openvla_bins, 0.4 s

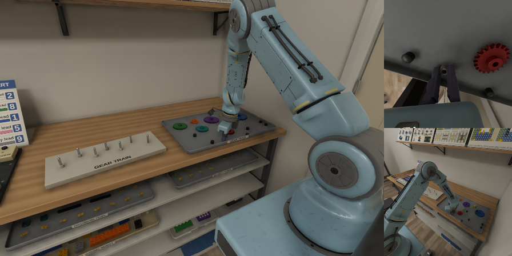R 149 37 890, -11 86 49, 45 -40 80, 14. Camera 455, 1 -89 -45

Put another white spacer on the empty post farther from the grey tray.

112 91 105 128 126 127 0
